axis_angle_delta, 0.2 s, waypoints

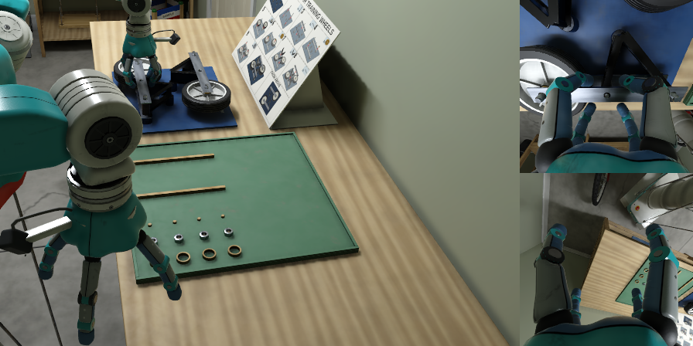R 460 -210 1175, -1 0 -100, -7 100 0, 126, tips 0 -73 123, 72 0 123, 0 72 123, -72 0 123. L 172 645 930, 1 0 -100, 94 -33 0, 51, tips 0 32 123, 32 0 123, 0 -32 123, -33 0 123. Base. Camera 666 -617 1677, -10 79 -61, 98 19 9

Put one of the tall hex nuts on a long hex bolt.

right position: 0.0 0.0 0.0
left position: 0.5 -0.5 2.1; rotation: 0.00 0.03 1.00 1.0; gripper: 4.6; thumb: 0.0 -0.4 0.0; index: -0.5 0.0 0.0; middle: 0.0 0.6 0.0; ring: 0.5 0.0 0.0
base: 0.0 0.0 0.0
